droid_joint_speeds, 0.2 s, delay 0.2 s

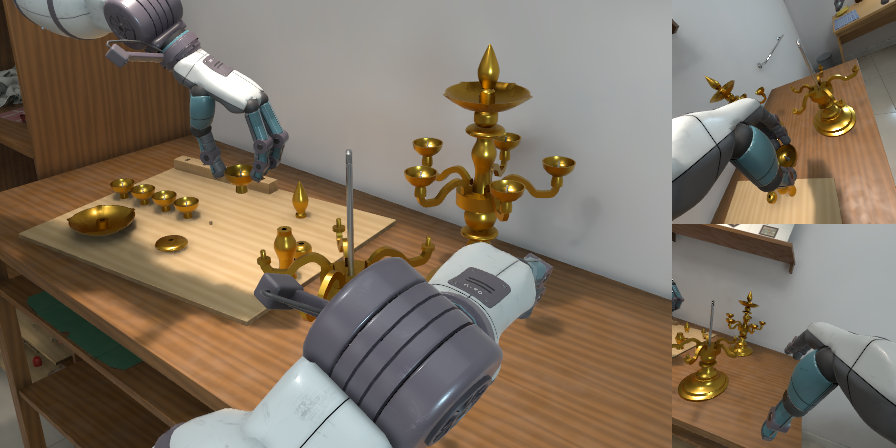R joints 28 44 34 112 85 -79 -9, 603 -497 277, 29 43 -86, 88 23 41, 119, tips 21 -14 152, 30 130 154, 6 130 155. L joints 127 53 -104 122 72 -48 34, 652 79 251, 6 -3 -100, -73 68 -6, 42, tips 21 -26 153, 34 -88 155, 9 -89 154. Torso joints 470. Base. Camera 236 -939 664, 44 79 -42, 86 -50 -3

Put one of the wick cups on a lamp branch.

[0.02, 0.01, 0.00, 0.00, 0.01, 0.00, 0.01, 0.00, 0.000, 0.000, 0.000, 0.000, 0.000, 0.000, 0.000, 0.000, 0.000, 0.04, -0.46, 0.07, -0.11, 0.17, 0.08, -0.13, 0.77, 0.000, 0.000, 0.000, 0.000, 0.000, 0.000, 0.000, 0.000, 0.000, -0.008, 0.000, 0.000, 0.00]
